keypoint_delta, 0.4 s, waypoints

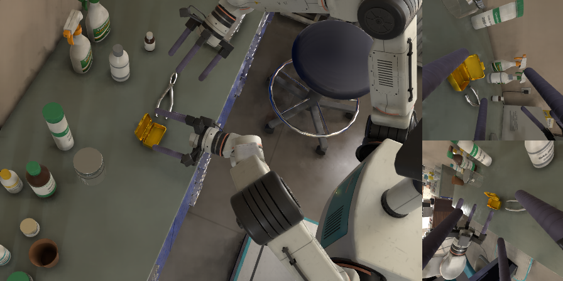R 51 1107 732, -55 64 -53, -57 17 80, 110. L 0 1177 584, -89 22 39, -20 -97 9, 116. Camera 1290, 10 90 42, 99 -11 0

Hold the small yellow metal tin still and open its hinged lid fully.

R500498502504500496497502505 L500494500499500499499500499
